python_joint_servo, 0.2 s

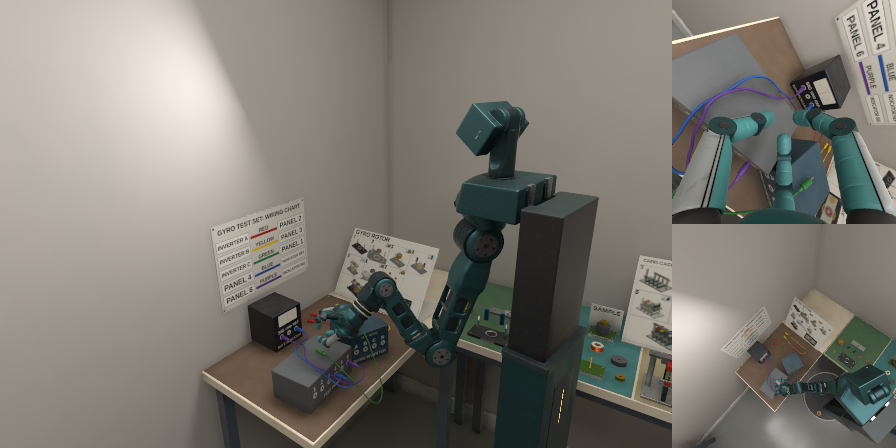R joints -52 11 140 11 -106 92, 383 300 179, 77 18 -61, 47 -80 36, 26, tips 0 -21 152, 18 11 153, -19 11 153. Torso joints 632. Base. Camera -456 961 867, 72 -62 -31, -67 -75 -4
arm.servo_j([-0.904, 0.187, 2.440, 0.187, -1.846, 1.610])
arm.gripper.move(0.026)
arm.move_thumb(0.000, -0.021, 0.152)
arm.move_index(0.018, 0.011, 0.153)
arm.move_middle(-0.019, 0.011, 0.153)
torso.move(0.632)
base.move(0.000, 0.000, 0.000)

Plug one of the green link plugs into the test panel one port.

arm.servo_j([-0.952, 0.123, 2.449, 0.092, -1.814, 1.375])
arm.move_thumb(0.000, -0.022, 0.152)
arm.move_index(0.019, 0.011, 0.153)
